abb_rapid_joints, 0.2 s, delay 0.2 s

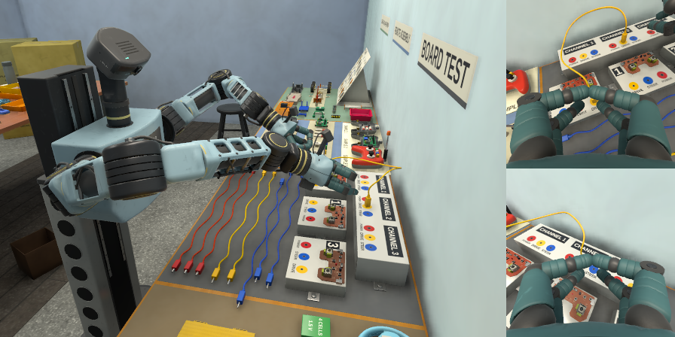R joints 120 28 -116 93 -126 35 -24, 670 -27 145, 84 34 -43, 43 -89 13, 0, tips 19 -4 109, 19 8 109, -19 17 131, -19 -17 131. L joints 129 62 -116 126 -118 52 -37, 552 171 127, 80 -21 -56, -34 -93 -14, 0, tips 19 4 109, 19 -8 109, -19 -17 131, -19 17 131. Torso joints 483. Base. Camera 612 -814 539, -21 88 -43, 97 22 -1
T_ROB_R: MoveAbsJ [120.1,27.6,-116.2,93.3,-126.3,35.5,-24.2], vmax, fine, tool0;
T_ROB_R: g_MoveTo 0.0;
T_ROB_R: Set_thumb [18.6,-4.2,109.3];
T_ROB_R: Set_index [18.6,8.2,109.1];
T_ROB_R: Set_middle [-18.6,16.8,130.8];
T_ROB_R: Set_ring [-18.6,-17.0,131.3];
T_ROB_L: MoveAbsJ [129.2,61.7,-116.3,126.0,-118.3,52.2,-36.6], vmax, fine, tool0;
T_ROB_L: g_MoveTo 0.0;
T_ROB_L: Set_thumb [18.6,4.2,109.2];
T_ROB_L: Set_index [18.6,-8.0,109.2];
T_ROB_L: Set_middle [-18.6,-16.9,130.9];
T_ROB_L: Set_ring [-18.6,16.9,131.1];
Set_torso [482.7];
Set_base [0.0,0.0,0.0];

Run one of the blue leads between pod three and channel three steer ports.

T_ROB_R: MoveAbsJ [128.7,32.5,-117.5,92.7,-92.6,38.9,-61.7], vmax, fine, tool0;
T_ROB_R: Set_thumb [18.6,-3.1,107.6];
T_ROB_R: Set_index [18.6,5.2,107.3];
T_ROB_R: Set_middle [-18.6,16.7,130.9];
T_ROB_R: Set_ring [-18.6,-16.7,131.0];
T_ROB_L: MoveAbsJ [135.0,56.3,-113.1,114.6,-89.9,60.8,-69.7], vmax, fine, tool0;
T_ROB_L: g_MoveTo 0.1;
T_ROB_L: Set_thumb [18.6,3.2,107.9];
T_ROB_L: Set_index [18.6,-5.5,107.7];
T_ROB_L: Set_middle [-18.6,-16.8,131.0];
T_ROB_L: Set_ring [-18.6,17.1,131.2];
Set_base [0.0,0.1,0.0];
